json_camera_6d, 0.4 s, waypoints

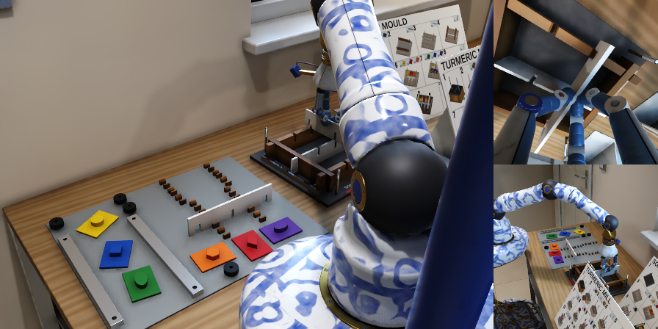R 202 -110 1220, 0 84 54, 77 -35 54, 0, tips 0 -10 146, 5 4 145, -5 4 146. Base. Camera 662, 1 -84 -54
{"arm": {"position": [0.202, -0.110, 1.220], "rotation": [-0.641, -0.410, 0.649, 0.768, -0.346, 0.539], "gripper": 0.000, "thumb": [0.000, -0.010, 0.146], "index": [0.005, 0.004, 0.145], "middle": [-0.005, 0.004, 0.146]}, "base": [0.000, 0.000, 0.000]}

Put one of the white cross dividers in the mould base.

{"arm": {"position": [0.201, -0.071, 1.243], "rotation": [-0.641, -0.410, 0.649, 0.768, -0.346, 0.539], "gripper": 0.036, "thumb": [0.000, 0.018, 0.126], "index": [-0.027, -0.015, 0.114], "middle": [0.027, -0.016, 0.113]}, "base": [0.000, 0.000, 0.000]}
